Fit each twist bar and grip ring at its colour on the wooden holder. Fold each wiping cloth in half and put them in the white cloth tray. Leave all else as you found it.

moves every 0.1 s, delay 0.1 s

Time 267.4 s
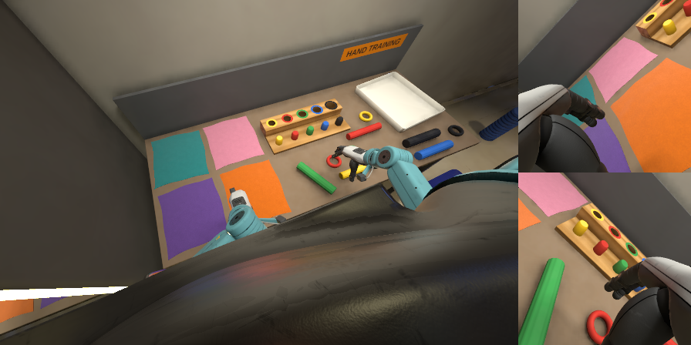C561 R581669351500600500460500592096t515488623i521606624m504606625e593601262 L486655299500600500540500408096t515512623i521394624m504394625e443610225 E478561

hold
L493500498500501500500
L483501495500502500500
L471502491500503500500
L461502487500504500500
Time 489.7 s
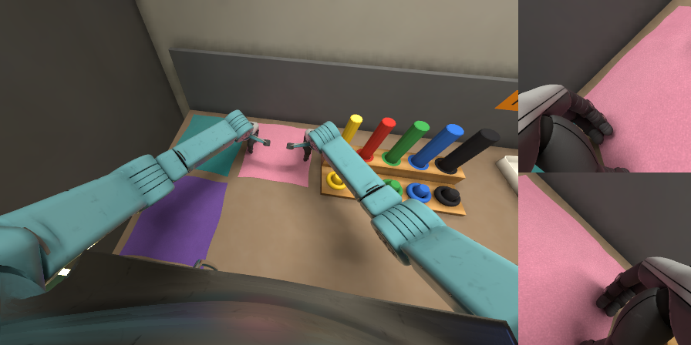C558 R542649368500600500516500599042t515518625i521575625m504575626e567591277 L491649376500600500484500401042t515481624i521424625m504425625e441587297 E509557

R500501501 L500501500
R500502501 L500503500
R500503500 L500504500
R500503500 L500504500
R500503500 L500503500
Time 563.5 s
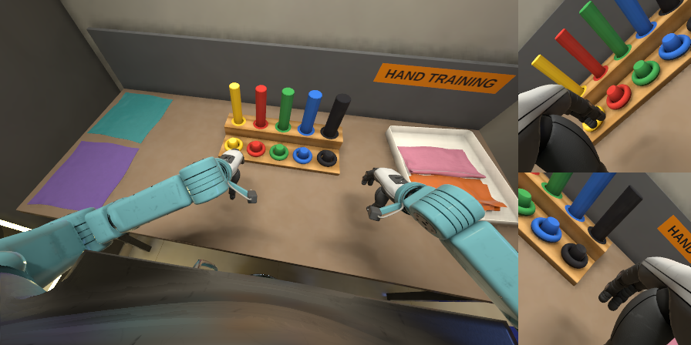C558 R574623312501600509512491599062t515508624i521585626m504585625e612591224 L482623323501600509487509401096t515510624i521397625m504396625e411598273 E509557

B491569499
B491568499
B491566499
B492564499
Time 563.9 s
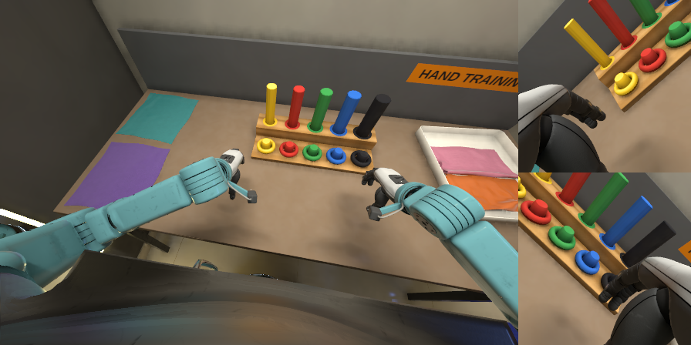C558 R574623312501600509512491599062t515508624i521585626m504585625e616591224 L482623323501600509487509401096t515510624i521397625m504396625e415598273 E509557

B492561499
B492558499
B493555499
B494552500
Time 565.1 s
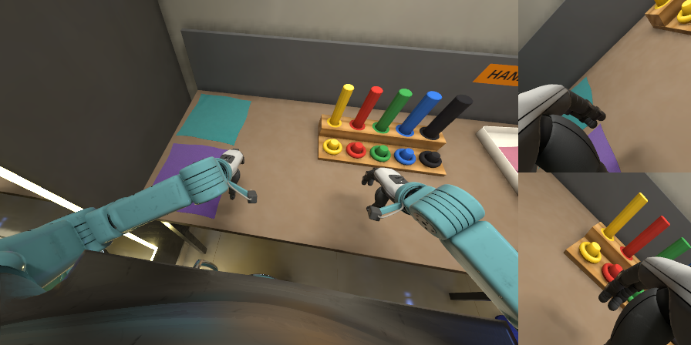C558 R574623311501600509512491599062t515508624i521585626m504585625e614591224 L482623323501600509487509401096t515510624i521397625m504396625e413598273 E509557

B498512500
B499507500
hold
hold
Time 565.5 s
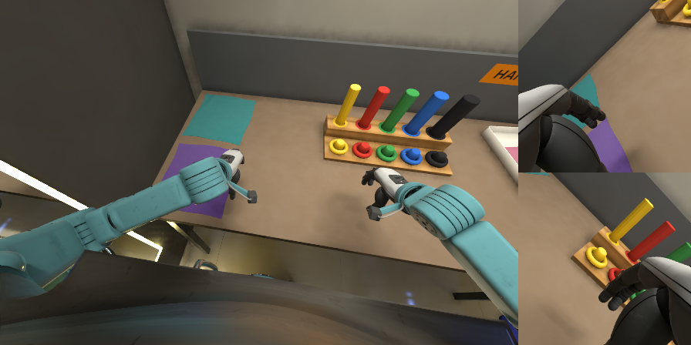C558 R574623312501600509512491599062t515508624i521585626m504585625e613591224 L482623323501600509487509401096t515510624i521397625m504396625e412598273 E509557

L496505505499500500500
L491511510498500500500
L486516515497501500500
L483519519497501501500
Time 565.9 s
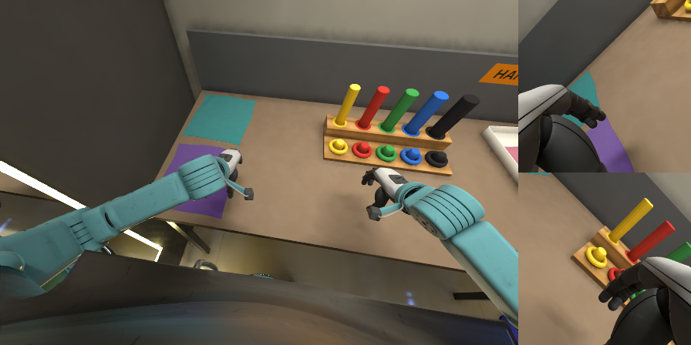C558 R574623312501600509512491599062t515508624i521585626m504585625e613591224 L480626326501600507487507401096t515510624i521397625m504396625e410598273 E509557

L482521520497501501500
L482522520497501500500
L484524518497501500500
L486526515497500500500
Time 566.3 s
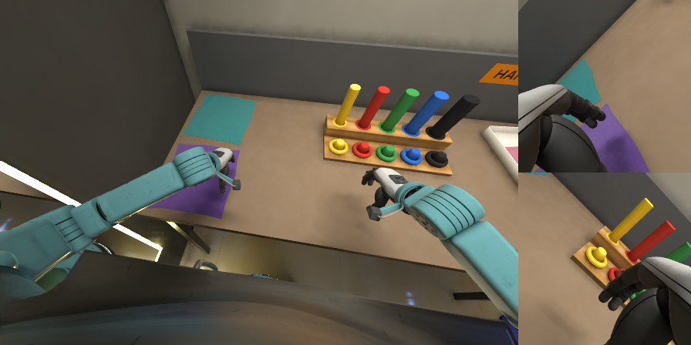C558 R574623312501600509512491599062t515508624i521585626m504585625e613591224 L472636334500600502485502401096t515510624i521397625m504396625e405595273 E509557

L490526510
L494525506
L497520503
L498514501
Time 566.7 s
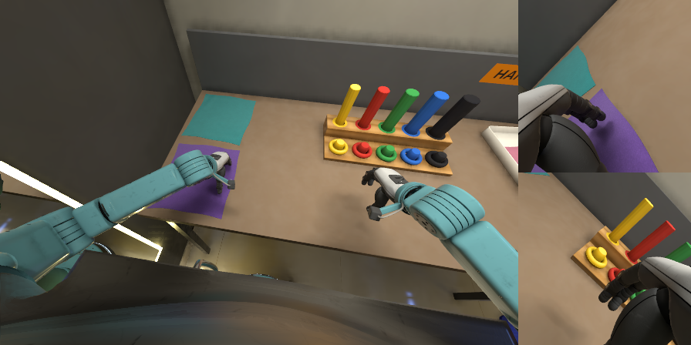C558 R574623311501600509512491599062t515508624i521585626m504585625e613591224 L468646338500600500486500401096t515510624i521397625m504396625e404595271 E509557

L499508500
L500503500
hold
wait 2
L500501500
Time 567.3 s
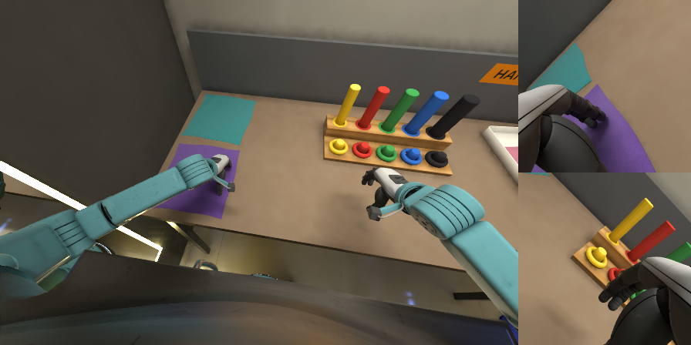C558 R574623312501600509512491599062t515508624i521585626m504585625e612591224 L468649338500600500486500401096t515510624i521397625m504396625e405596271 E509557

hold
L500501500
L500501500
L500502500
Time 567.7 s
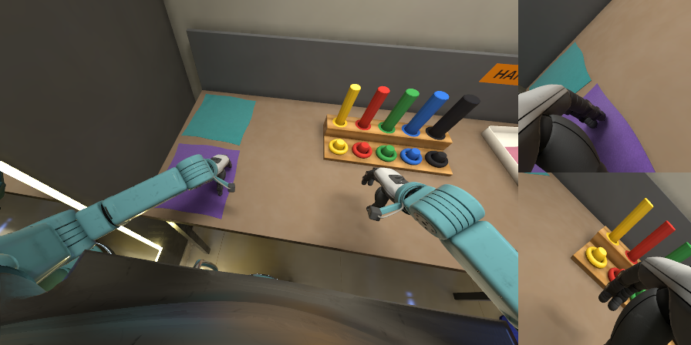C558 R574623312501600509512491599062t515508624i521585626m504585625e612591224 L468650338500600500486500401096t515510624i521397625m504396625e405596270 E509557

hold
L500501500
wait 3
L500501500
L500501500501501500500
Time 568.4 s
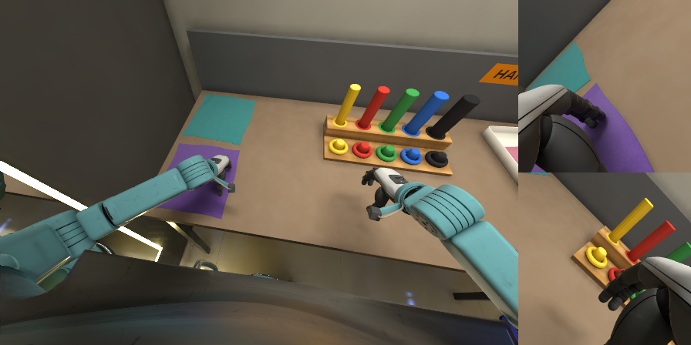C558 R574623312501600509512491599062t515508624i521585626m504585625e612591224 L468650338500600500486500401096t515510624i521397625m504396625e405596270 E509557

hold
L500501500m500499500
L500502500
hold
L504501499
L509502499
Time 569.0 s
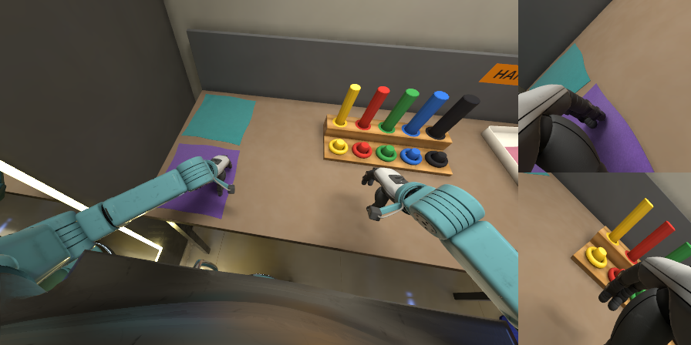C558 R574623312501600509512491599062t515508624i521585626m504585625e612591224 L468650338500600502485502401096t515510624i521397625m504396625e405596270 E509557

L516502498m501499500
L521501497t502500500
L523501497
L522502497t503500501
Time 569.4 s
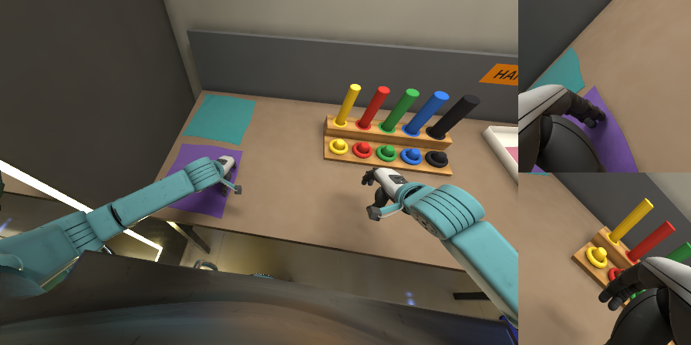C558 R574623312501600509512491599062t515508624i521585626m504585625e613591224 L472650338500600501485501401096t513511623i521397625m503395625e409598271 E509557

L521502497
L521501496t500499500m502500500
L522501496
L522501497m503501500
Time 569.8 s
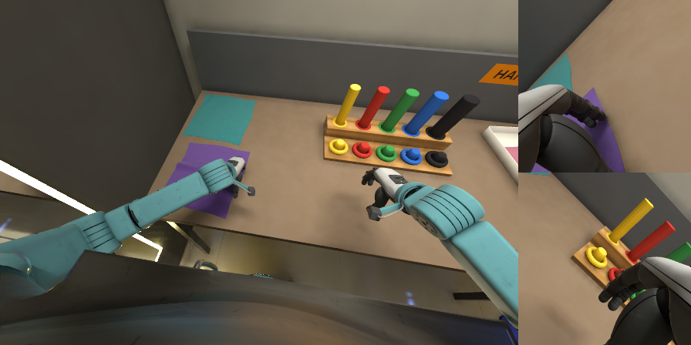C558 R574623312501600509512491599062t515508624i521585626m504585625e613591224 L482651337500600502485502401096t516511623i521397625m503394625e416601272 E509557

L521501497i501498499
L521502497
L521502497m502502500
L521501497i500496499m502502501
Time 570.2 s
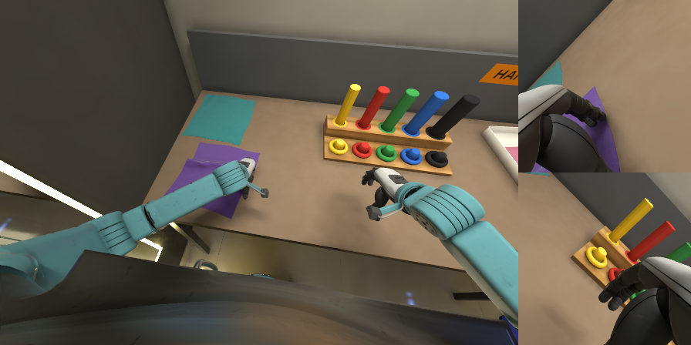C558 R574623312501600509512491599062t515508624i521585626m504585625e613591224 L489651336500600502485502401096t515510623i521398625m504395625e423603273 E509557

L521501497
L521502497i501495498
L522502497
L522502496i500499500
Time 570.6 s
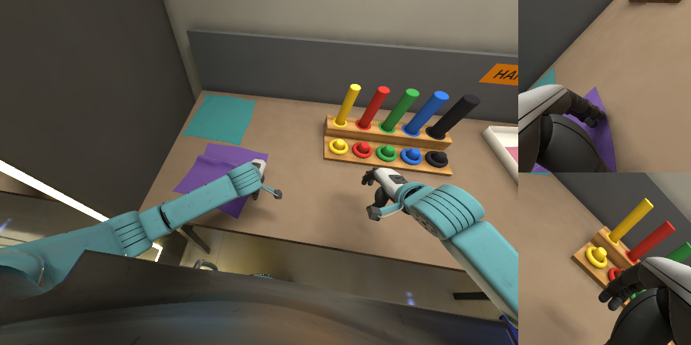C558 R574623312501600509512491599062t515508624i521585626m504585625e613591224 L498651335500600502485502401096t515510623i521396625m504395625e431604274 E509557

L522502496i500499500
L521502496
L521502497
L521501497
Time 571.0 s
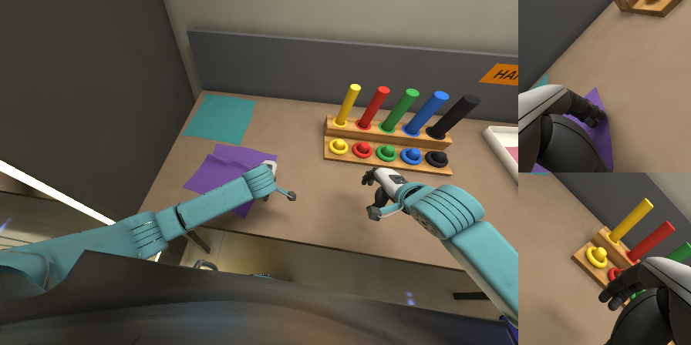C558 R574623312501600509512491599062t515508624i521585626m504585625e613591224 L507651334500600502486502401096t515510623i521396625m504395625e439604274 E509557

L522502497
L521502497
L521501496
L521502497
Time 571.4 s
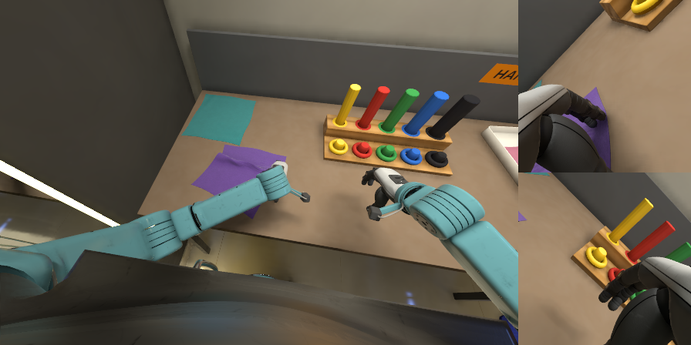C558 R574623312501600509512491599062t515508624i521585626m504585625e613591224 L516651334500600502486502401096t515510623i521397625m504396625e446604275 E509557

L521502497
L521502497
L520501497
L517501497
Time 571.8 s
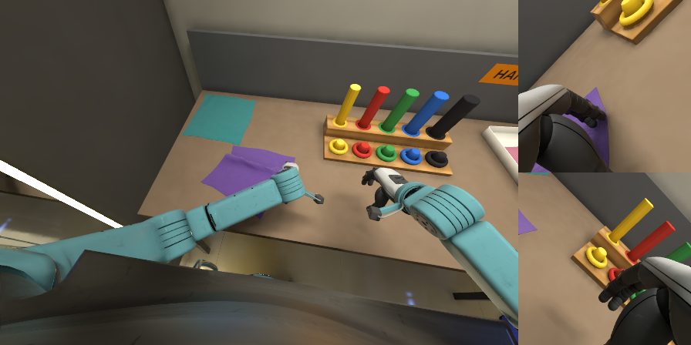C558 R574623312501600509512491599062t515508624i521585626m504585625e613591224 L524651333500600502486502401096t515510623i521397625m504396625e454603275 E509557

L513502498
L509502499
L505501499
hold
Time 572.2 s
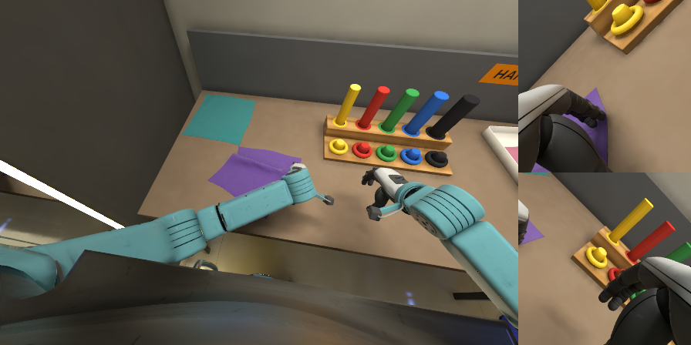C558 R574623312501600509512491599062t515508624i521585626m504585625e613591224 L530650332500600502485502401096t515510623i521397625m504396625e459601275 E509557

hold
hold
R496501503 L500494500e496498506
R492502506 L498486500e492495513
R487502509 L492478502m499500500e485492519
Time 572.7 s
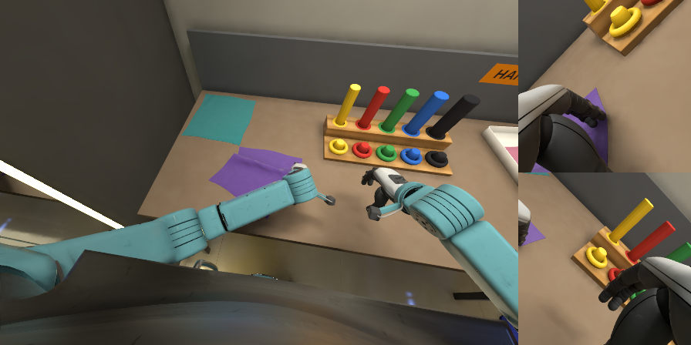C558 R574623312501600509512491599062t515508624i521585626m504585625e612592225 L530650332500600502485502401096t515510623i521397625m505396625e459601276 E509557

R485503509 L488477501499500500500e483493517
R489502506 L491485500e490496510
Lm499499500
L500499500
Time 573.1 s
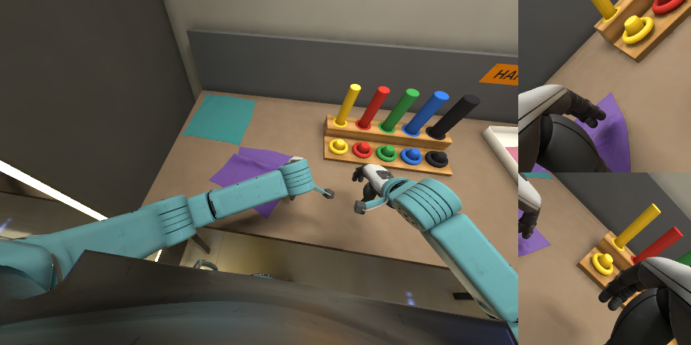C558 R568624315501600509512491599062t515508624i521585626m504585625e608596229 L527641332500600501485501401096t515510623i521397625m505396626e454599282 E509557

hold
R499500500 L498499501t500496501i500502500m500502499
R492502503 L486497500499500500500t500490501i500507500m500508499
R485503507499500500500 L473495499498499501500t500487501i500510500m500511500
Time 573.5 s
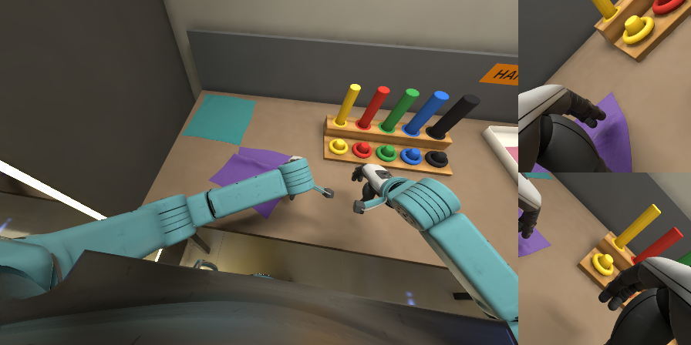C558 R568624315501600509512491599062t515508624i521585626m504585625e607596229 L526641332500600501485501401096t515510623i521398625m504396625e453599282 E509557

R481504508498501500500 L467496499497500501500i500508499m500513500
R481504508 L467498499497500501500i500509499m500512500
R482504508499501500500 L467499499497500501500t500497498i500504500m500505500
R481504507 L468499498497500501500t500499499i500505500m500504500
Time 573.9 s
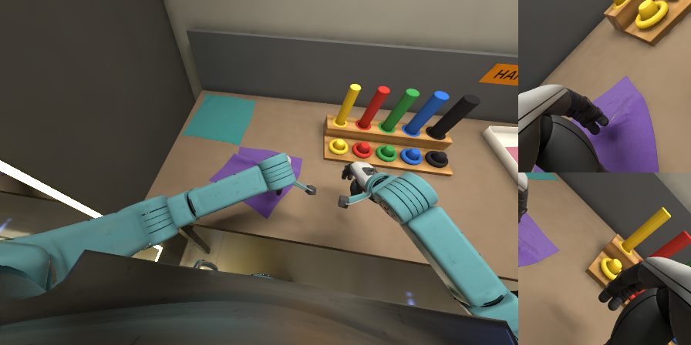C558 R561626318501600507513493599062t515508624i521585626m504585625e601600235 L514639331499600497485497401071t515496625i521409625m504411625e442600281 E509557

R481504507499500500500 L468498498497500500500t500497500i500503500e470499499
R481505507498500500500 L467498498497500500500t500497500i500503500
R481505508 L467499499496500501500t500488500i500508500m500505500
R481504507499501501500 L467499498496500501500t500498500i500502500m500501500
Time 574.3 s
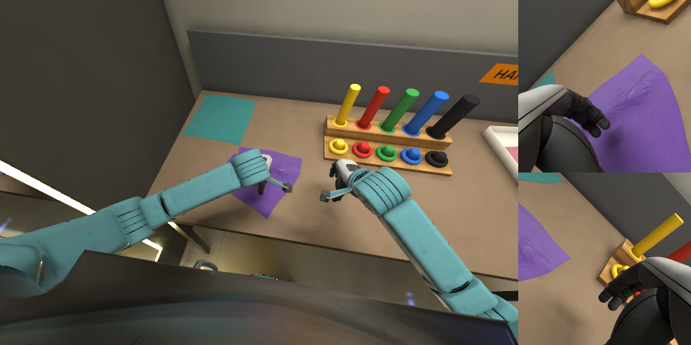C558 R553628321501600505514495599062t515508624i521585626m504585625e594603240 L500638330499600493485493401064t515493624i521414625m504414625e429600280 E509557

R481504507499501501500 L468498499497500501500i500499500
R481504507498501500500 L468499498497500501500m500498500
R481504508 L469504498497500500500
R481504508499500500500 L472510498498500500500
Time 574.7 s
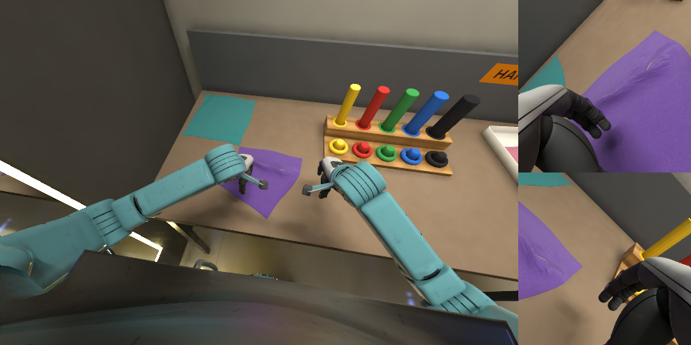C558 R544630324500600502515498599062t515508624i521585626m504585625e586605245 L486638328498599488485488402060t515491625i521416625m504415625e418599277 E509557

R483504506499500500500 L480517498
R486504505499500501500 L487520498e489498493
R489503504499500501500 L493519498
R492502504 L496514499
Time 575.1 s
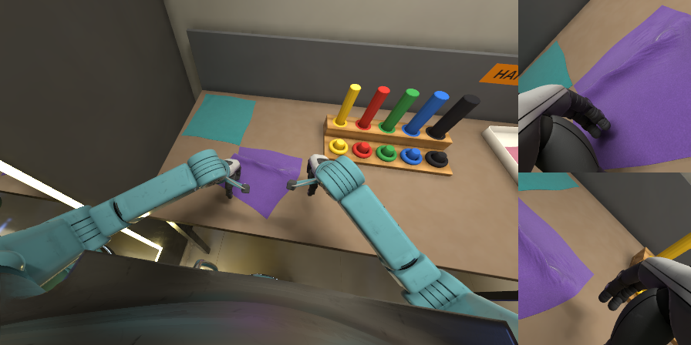C558 R537632326500600501515499599062t515508624i521585626m504585625e580606249 L477644327498599487485486402061t515491624i521415625m504415625e410598273 E509557

R496501502 L497508499
hold
hold
hold
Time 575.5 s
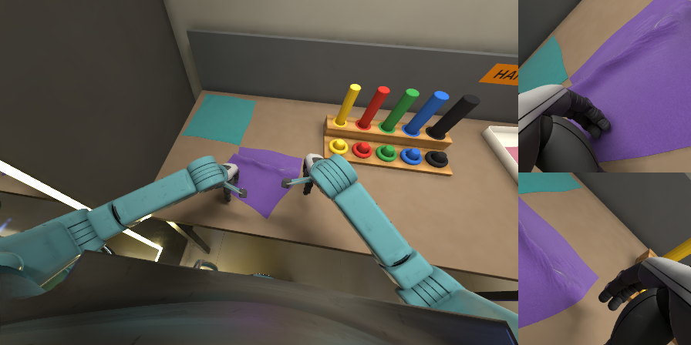C558 R535632327500600500515500599062t515508624i521585626m504585625e578606250 L475648327498599487485487402061t515491624i521415625m504415625e409598272 E509557

hold
L501501500
hold
L500502500
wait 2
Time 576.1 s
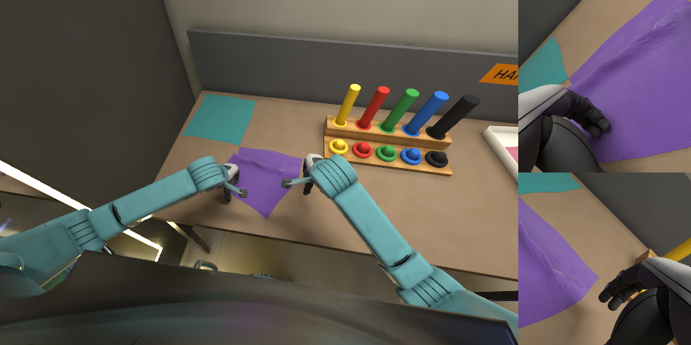C558 R535632327500600500515500599062t515508624i521585626m504585625e578606250 L476649327498599487485487402061t515491624i521415625m504415625e409598272 E509557

L500501500
hold
hold
L500501499
L500501498
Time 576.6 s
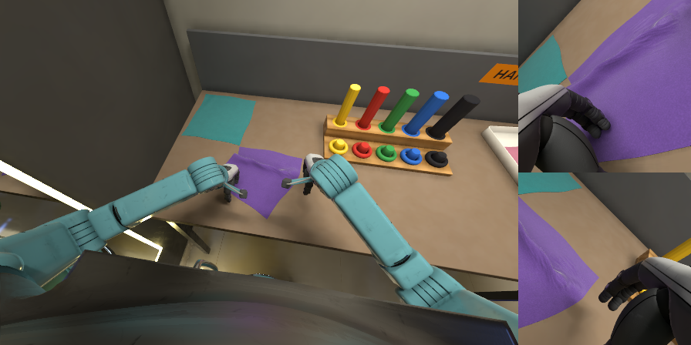C558 R535632327500600500515500599062t515508624i521585626m504585625e578606250 L476649327498599487485487402061t515491624i521415625m504415625e409598272 E509557

L501501495499500500500
L502501491
L503501487
L503501485
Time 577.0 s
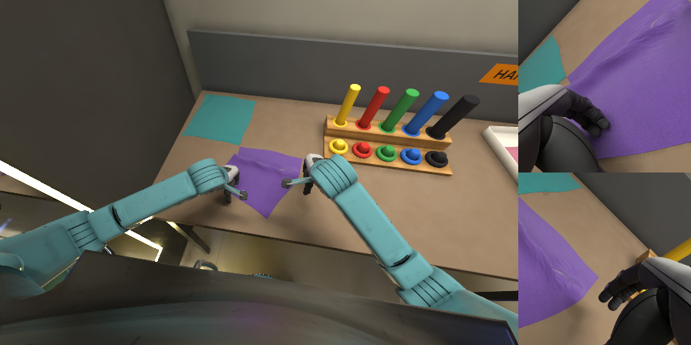C558 R535632327500600500515500599062t515508624i521585626m504585625e578606250 L476649325498599487485486402062t515491624i521414625m504414625e409598271 E509557

L503500486
L503500486
L504500486
L504500486
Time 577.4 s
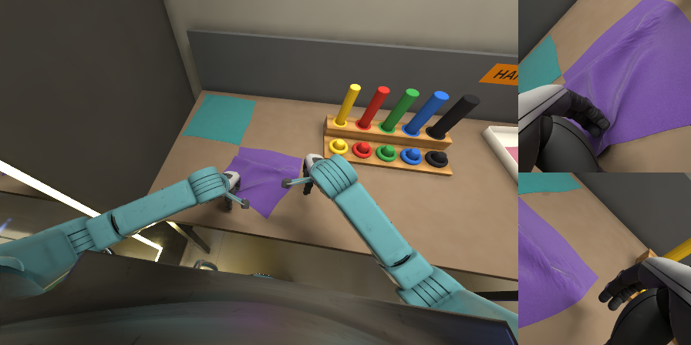C558 R535632327500600500515500599062t515508624i521585626m504585625e578606250 L477649319498599486485486402062t515491624i521414625m504414625e409599268 E509557

L505501487m500501501
L505501487
L506501487m500501500
L506501486
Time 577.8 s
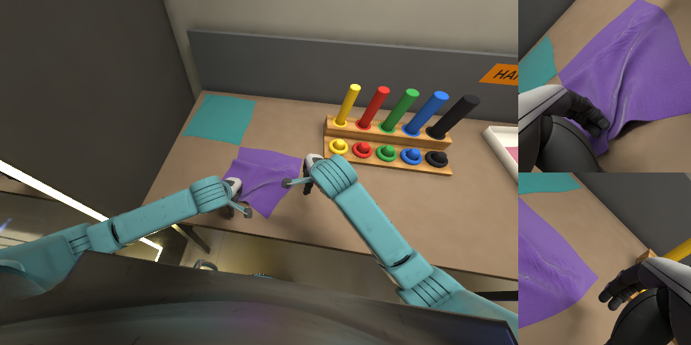C558 R535632327500600500515500599062t515508624i521585626m504585625e578606250 L479649314498599487485486402062t515491624i521414625m504413626e409601266 E509557

L507501486m500503500
L507500488
L506500489
L505500492m501501500
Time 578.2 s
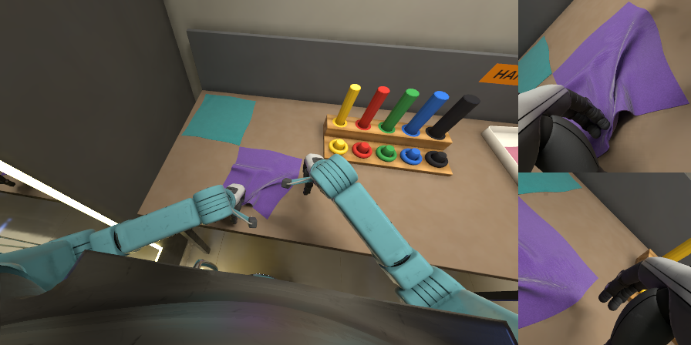C558 R535632327500600500515500599062t515508624i521585626m504585625e578606250 L482649308498599486485486402062t515491624i521414625m504415625e411602263 E509557

L503500494
L502500496
hold
Lm500499500
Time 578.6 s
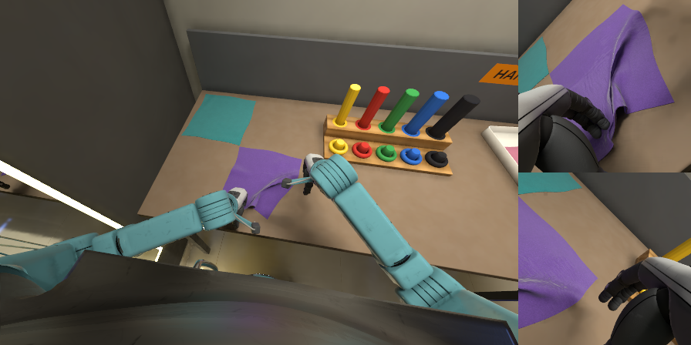C558 R535632327500600500515500599062t515508624i521585626m504585625e578606250 L484649306498599486485486402061t515491624i521414625m504416626e412603262 E509557

hold
hold
R497501495499501500500 L500491501
R495501489497501500500 L499482503
R492502483496500500500e499502496 L497476511501501500500
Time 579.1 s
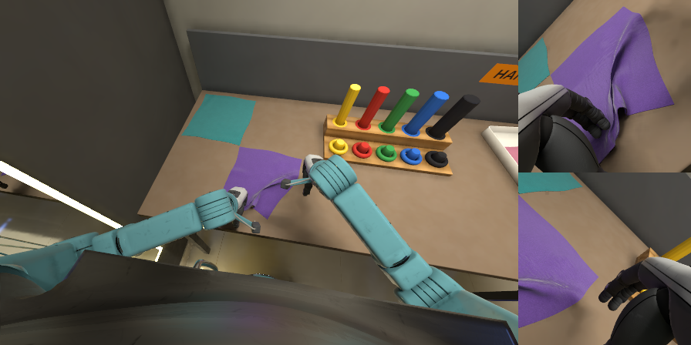C558 R534632326500600499516501599062t515508624i521585626m504585625e577606250 L484646306498599486485486402062t515491624i521415625m505415626e412603262 E509557

R490503480496500500500 L495476521502501500500
R490503478496500501500 L493482530503501500500
R490503478495500501500 L492490536504502499500
R489503479495500501500 L491495538504502499500
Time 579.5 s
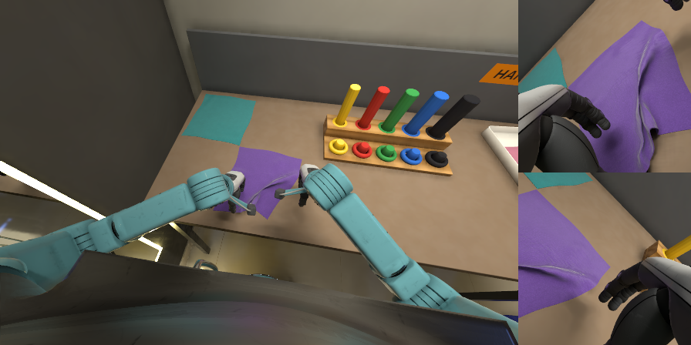C558 R530633317499600493516507599062t515508624i521585626m504585625e576607247 L481638316498599489483489402062t515491624i521415625m505415626e411601268 E509557

R487503481496500500500 L492496538504502499500
R484505483496500500500 L492496539504502499500e496489516
R480506486 L492496538504502499500
R478506490498500500500 L492496535504502499500
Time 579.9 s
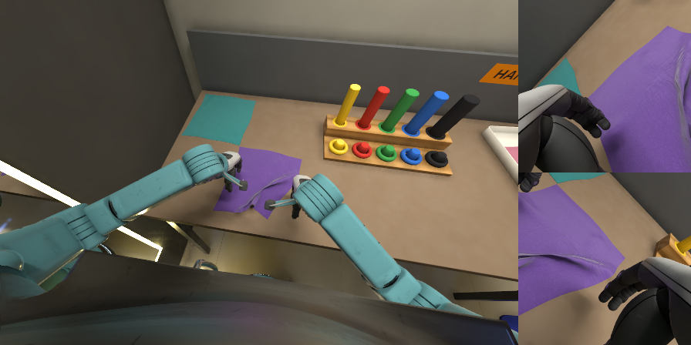C558 R524635309498599487516513598062t515508624i521585626m504585625e573609244 L477636332499600495480495402062t515491624i521415625m505415626e409597274 E509557

R477506494 L493496529504502499500
R476506497 L495497523
R476506497 L496498517502501500500
R476506497 L498499509
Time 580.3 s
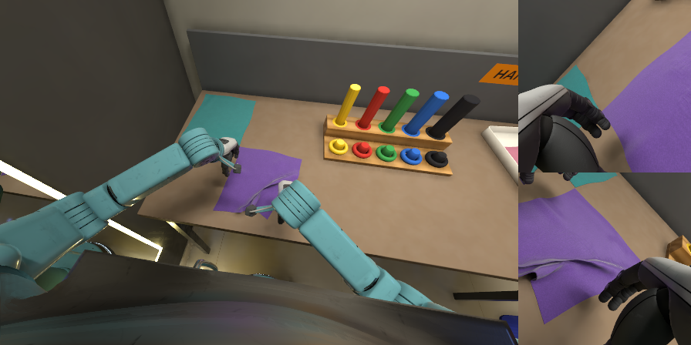C558 R514638306499599486516514598062t515508624i521585626m504585625e566610244 L475635344500600499478499402062t515491624i521415625m505415626e409594279 E509557

R476507498e485500504
R477509498
R480511499
R486514499
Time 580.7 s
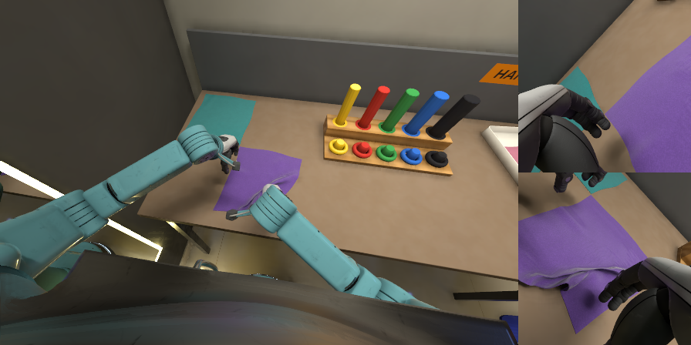C558 R505641305499599486516514598062t515508624i521585626m504585625e559610245 L474634345500600500477500403062t515491624i521415625m505415626e409593279 E509557

R492517499
R496515500
R498511501
hold
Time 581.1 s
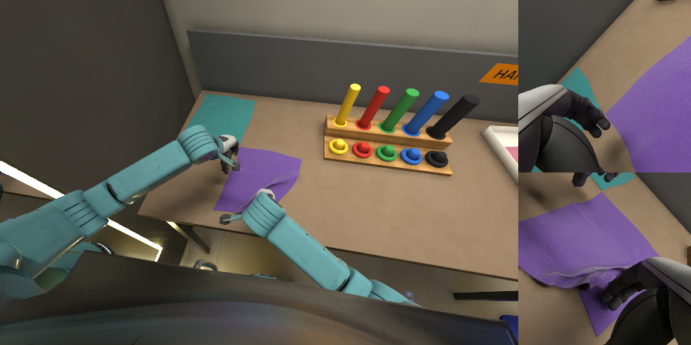C558 R501647305499599486516514598062t515508624i521585626m504585625e556610244 L474634345500600500477500403062t515491624i521415625m505415626e409593279 E509557

R500502500
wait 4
R500501500
hold
R500502499
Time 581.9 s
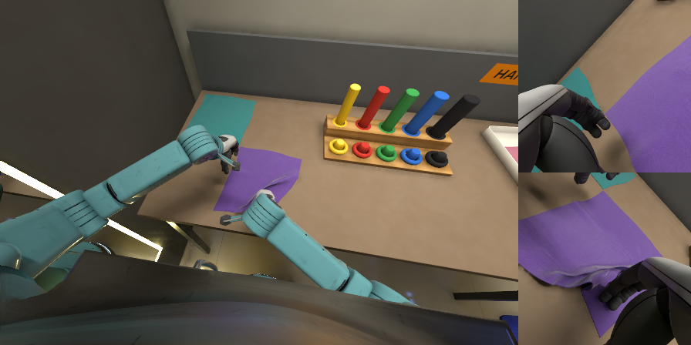C558 R501648305498599486516514598062t515508624i521585626m504585625e556610243 L474634345500600500477500403062t515491624i521415625m505415626e409593279 E509557

hold
R500502500
R500502500
hold
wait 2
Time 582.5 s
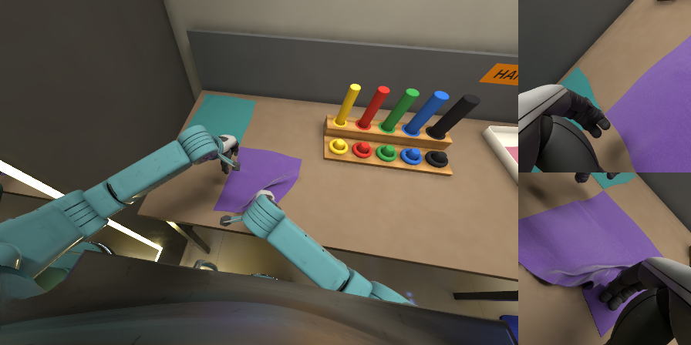C558 R501649305499599487516513598062t515508624i521585625m504585625e556610243 L474634345500600500477500403062t515491624i521415625m505415626e409593279 E509557

R501502498m500501501
R504502497
R507501495m499500501
R511502493
R513502491
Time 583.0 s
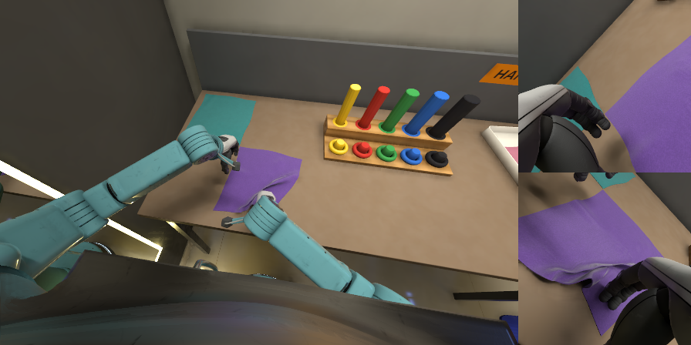C558 R502649304498599487516513598063t515508624i521586626m505586626e557610242 L474634345500600500477500403062t515491624i521415625m505415626e409593279 E509557

R513502491
R513501491
R513501491
R512502491m499499500
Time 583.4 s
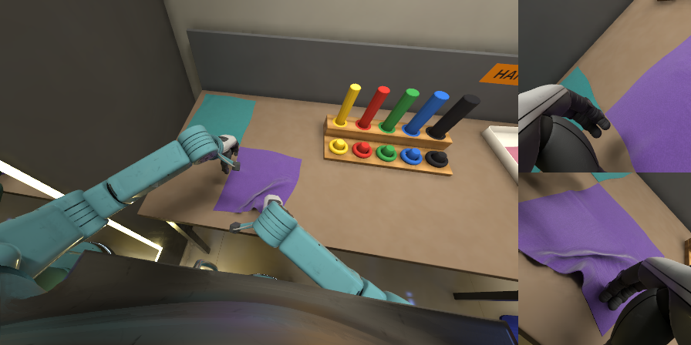C558 R507649300498599487515513598063t515508624i521585626m504586626e562611239 L474634345500600500477500403062t515491624i521415625m505415626e409593279 E509557

R512502491
R512501491
R511501492m500499500
R509501494
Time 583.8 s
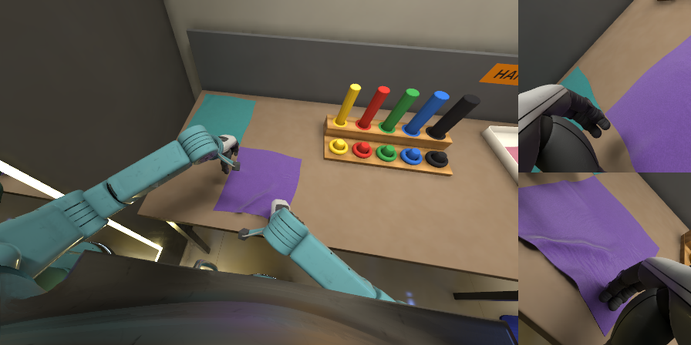C558 R512649297498599487515513598062t515508624i521585626m504585626e567611235 L474634345500600500477500403062t515491624i521415625m505415626e409593279 E509557

R506501496m500500499
R504501497
hold
hold
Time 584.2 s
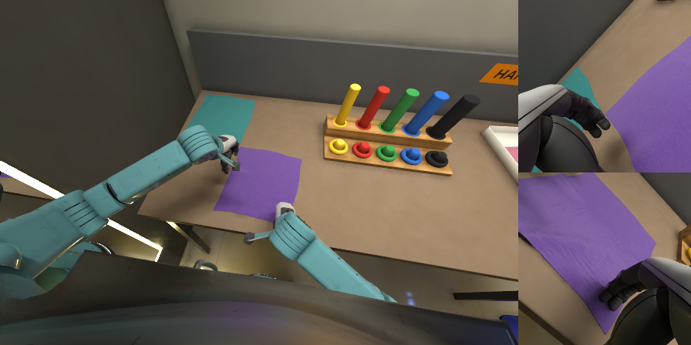C558 R515649295498599486516514598062t515508624i521586626m504585625e569611233 L474634345500600500477500403062t515491624i521415625m505415626e409593279 E509557

hold
R501494501m500500501 L501502500
R501486502 L502505499
R501480508 L503507498501500500500
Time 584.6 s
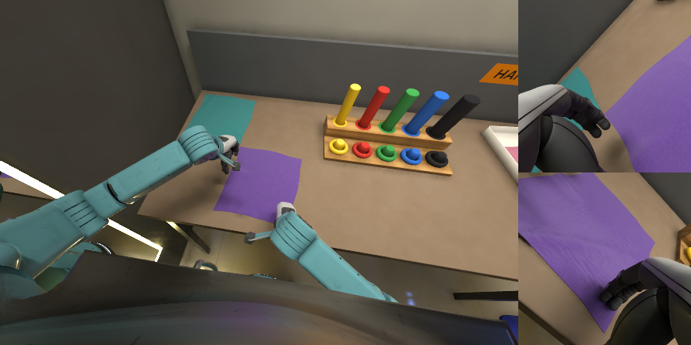C558 R515647295499599486516514598062t515508624i521585626m504586625e569611233 L474635345500600500477500403062t515491624i521415625m505415626e409593279 E509557

R503479514501501500500 L504507498501501499500
R506486521503502500500 L504508498
R508495526504502499500 L503509498
R509500529504502499500 L503509498501500500500
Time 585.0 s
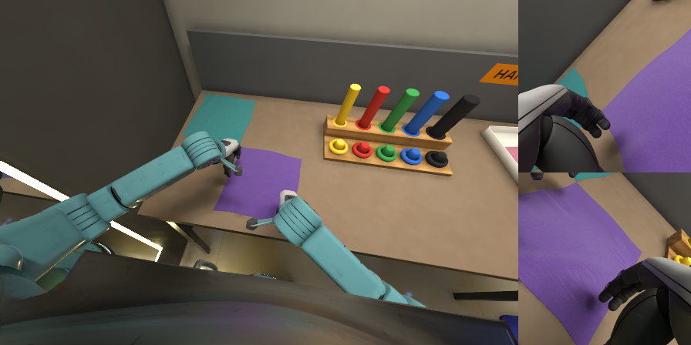C558 R517640302498599489518511598062t515508624i521585626m504585626e568611238 L476638345501600501476501403062t515491624i521415625m505415626e410595278 E509557

R509500529504502499500 L502509498
R509500529504502500500e503495516 L502509499501501500500
R509500529504502500500e503495516 L502509499
R509501529504502499500e502495515 L502509499
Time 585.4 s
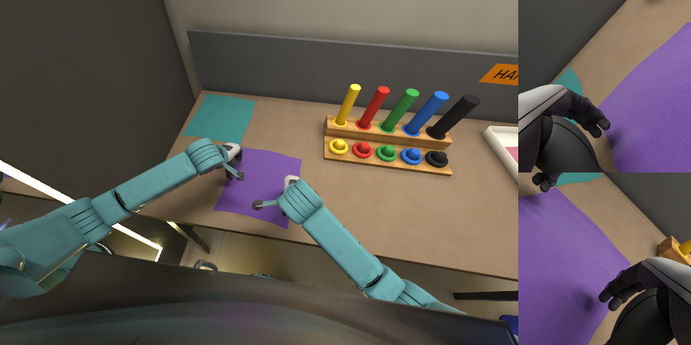C558 R521640315499600494521506598062t515508624i521585626m504585626e568610244 L477642344500600502476502403062t515491624i521415625m505415626e411596277 E509557

R509501529504502499500 L501509499
R509503529504502499500 L500509499
R508507526504502500500 L500509500
R505513518 L500509501
